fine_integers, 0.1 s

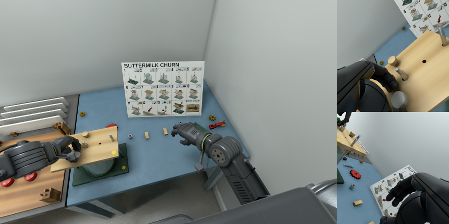R 403 -130 202, 37 21 -91, 78 45 42, 25, tips 12 20 104, 20 59 106, 5 58 106, -8 34 55, -18 33 50. L 435 245 198, -4 -4 -100, -100 1 4, 36, tips 13 -14 105, 20 -63 105, 5 -63 105, -8 -34 52, -18 -34 46. Base. Camera 125 -18 738, 60 -15 -79, -25 -97 0
40288,-12963,20198,14347,24882,5488,2538,1241,2024,10408,2032,5856,10576,497,5789,10572,-810,3406,5529,-1807,3295,4973,43518,24476,19777,21736,-21835,4,3577,1251,-1439,10463,2027,-6251,10547,499,-6301,10540,-807,-3407,5236,-1831,-3411,4593,0,0,0

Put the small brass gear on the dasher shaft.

40284,-12964,20200,14355,24891,5484,2597,1237,2025,10404,2030,5859,10575,495,5792,10569,-816,3419,5453,-1790,3317,4910,43502,24473,19776,21735,-21836,3,3530,1254,-1522,10482,2024,-6273,10545,553,-6301,10541,-813,-3393,5456,-1734,-3276,4878,12,-6,0
